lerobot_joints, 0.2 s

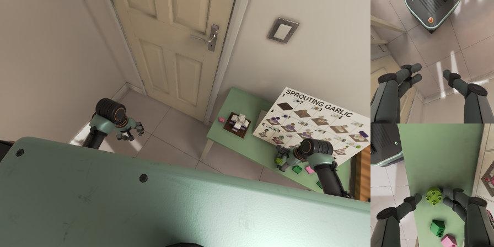R joints -12 36 91 36 -79 18, 353 -444 763, -1 0 -100, 95 -31 0, 42, tips 0 -30 145, 12 29 146, -12 29 146. L joints -18 25 124 24 -103 -34, 317 309 868, 0 0 -100, -67 74 0, 42, tips 0 30 146, 12 -29 147, -12 -28 146. Torso joints 791. Base. Camera 112 11 1531, 43 8 -90, 19 -98 0
{"right_j1.pos": -11.5, "right_j2.pos": 36.4, "right_j3.pos": 90.7, "right_j4.pos": 36.2, "right_j5.pos": -79.3, "right_j6.pos": 18.3, "right_grip.pos": 33, "right_thumb_x.pos": 0.0, "right_thumb_y.pos": -29.7, "right_thumb_z.pos": 145.3, "right_index_x.pos": 11.5, "right_index_y.pos": 28.9, "right_index_z.pos": 146.0, "right_middle_x.pos": -11.5, "right_middle_y.pos": 29.4, "right_middle_z.pos": 146.2, "left_j1.pos": -17.8, "left_j2.pos": 25.1, "left_j3.pos": 124.4, "left_j4.pos": 24.4, "left_j5.pos": -103.5, "left_j6.pos": -33.9, "left_grip.pos": 33, "left_thumb_x.pos": 0.0, "left_thumb_y.pos": 29.9, "left_thumb_z.pos": 145.7, "left_index_x.pos": 11.5, "left_index_y.pos": -29.0, "left_index_z.pos": 146.6, "left_middle_x.pos": -11.5, "left_middle_y.pos": -28.5, "left_middle_z.pos": 146.1, "t1.pos": 791.0, "forward.pos": 0.0, "left.pos": 0.0, "turn_left.pos": 0.0}

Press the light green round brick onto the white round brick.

{"right_j1.pos": -11.2, "right_j2.pos": 36.0, "right_j3.pos": 90.0, "right_j4.pos": 35.8, "right_j5.pos": -78.9, "right_j6.pos": 17.9, "right_grip.pos": 34, "right_thumb_x.pos": 0.0, "right_thumb_y.pos": -29.7, "right_thumb_z.pos": 145.3, "right_index_x.pos": 11.5, "right_index_y.pos": 29.0, "right_index_z.pos": 146.0, "right_middle_x.pos": -11.5, "right_middle_y.pos": 30.1, "right_middle_z.pos": 146.1, "left_j1.pos": -17.8, "left_j2.pos": 25.1, "left_j3.pos": 124.4, "left_j4.pos": 24.4, "left_j5.pos": -103.5, "left_j6.pos": -33.9, "left_grip.pos": 33, "left_thumb_x.pos": 0.0, "left_thumb_y.pos": 29.3, "left_thumb_z.pos": 145.8, "left_index_x.pos": 11.5, "left_index_y.pos": -29.4, "left_index_z.pos": 146.6, "left_middle_x.pos": -11.5, "left_middle_y.pos": -28.6, "left_middle_z.pos": 146.0, "t1.pos": 791.0, "forward.pos": -0.1, "left.pos": 0.1, "turn_left.pos": 0.0}
